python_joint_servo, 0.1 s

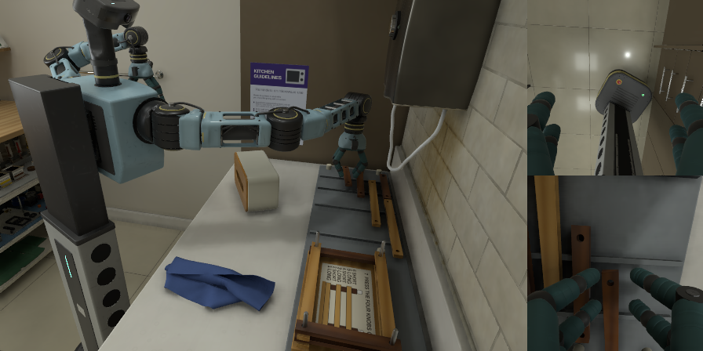R joints 86 51 -79 46 -101 98 54, 543 -504 73, -7 -4 -100, -50 87 0, 28, tips 19 -22 131, 19 22 131, -19 22 131, -19 -23 131. L joints 128 75 -96 130 -62 107 -3, 319 258 223, 0 0 -100, 48 -88 0, 112, tips 19 66 131, 19 -66 131, -19 -66 131, -19 66 131. Torso joints 694. Base. Camera -438 -918 563, 71 55 -45, 62 -78 2
right.servo_j([1.500, 0.895, -1.376, 0.800, -1.755, 1.710, 0.941])
right.gripper.move(0.028)
right.move_thumb(0.019, -0.022, 0.131)
right.move_index(0.019, 0.022, 0.131)
right.move_middle(-0.019, 0.022, 0.131)
right.move_ring(-0.019, -0.023, 0.131)
left.servo_j([2.227, 1.305, -1.668, 2.261, -1.082, 1.866, -0.051])
left.gripper.move(0.112)
left.move_thumb(0.019, 0.066, 0.131)
left.move_index(0.019, -0.066, 0.131)
left.move_middle(-0.019, -0.066, 0.131)
left.move_ring(-0.019, 0.066, 0.131)
torso.move(0.694)
base.move(0.000, 0.000, 0.000)

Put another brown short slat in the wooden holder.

right.servo_j([1.499, 0.910, -1.374, 0.818, -1.752, 1.711, 0.944])
right.move_ring(-0.019, -0.022, 0.132)
left.servo_j([2.232, 1.304, -1.663, 2.270, -1.073, 1.868, -0.039])
base.move(0.035, 0.017, -0.003)
